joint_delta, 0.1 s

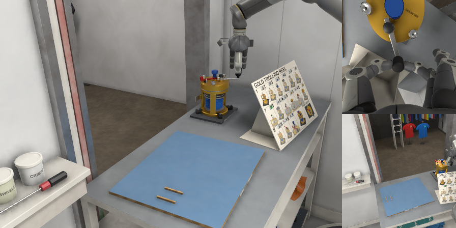R joints -7 49 -34 73 6 78 16, 712 -148 1029, 0 0 -100, 40 -92 0, 24, tips 0 -26 158, 30 95 176, 0 20 160, -30 96 176. Torso joints 819. Base. Camera 98 1320 1522, 52 -75 -41, -83 -56 -4

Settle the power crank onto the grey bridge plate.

R502501500498500501499485t500505498i500500500m500494498r500499501
